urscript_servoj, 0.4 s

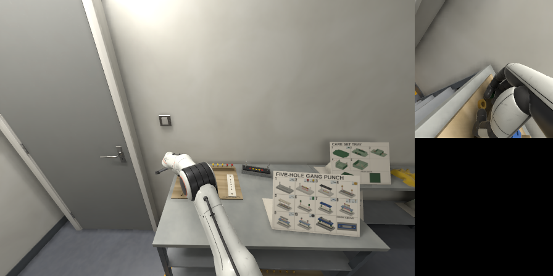R joints -13 53 66 -54 40 30, 858 96 11, -1 -31 -95, 100 -3 0, 15, tips 24 41 155, 24 92 156, 9 62 105, -14 57 94, -30 56 84. Torso joints 510. Base. Camera 31 132 756, 85 -24 -46, -27 -96 0
servoj([-0.2329, 0.9201, 1.1602, -0.9460, 0.6992, 0.5152])
rq_move(227)
set_thumb([0.024, 0.041, 0.155])
set_index([0.024, 0.092, 0.156])
set_middle([0.009, 0.062, 0.105])
set_ring([-0.014, 0.057, 0.094])
set_little([-0.030, 0.056, 0.084])
set_torso([0.510])
set_base([0.000, 0.000, 0.0000])

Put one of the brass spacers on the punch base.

servoj([-0.2389, 0.8962, 1.1992, -0.9498, 0.7187, 0.6223])
rq_move(226)
set_little([-0.030, 0.056, 0.085])
